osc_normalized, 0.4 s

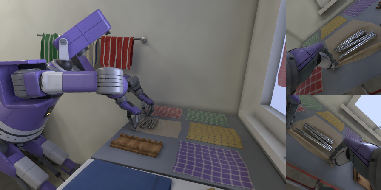R 457 71 795, 4 0 -100, 99 -15 4, 0, tips 16 42 124, 22 53 126, 2 47 125, -12 47 121. L 505 262 796, 1 0 -100, -99 16 -1, 0, tips 15 -41 126, 22 -47 125, 4 -49 126, -13 -48 122. Base. Camera 593 -818 1157, -11 97 -21, 99 12 6

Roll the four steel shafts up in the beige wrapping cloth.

[0.000, 0.000, 0.000, 0.000, 0.000, 0.000, 0.99, 0.000, 0.000, 0.000, 0.000, 0.000, 0.000, 0.000, 0.000, 0.000, 0.000, 0.000, 0.000, 0.000, 0.000, 0.000, 0.000, 0.000, 0.000, 1.00, 0.014, -0.117, -0.055, -0.010, 0.057, -0.032, 0.002, 0.037, -0.019, 0.000, 0.000, 0.000, 0.000, 0.000, 0.000]
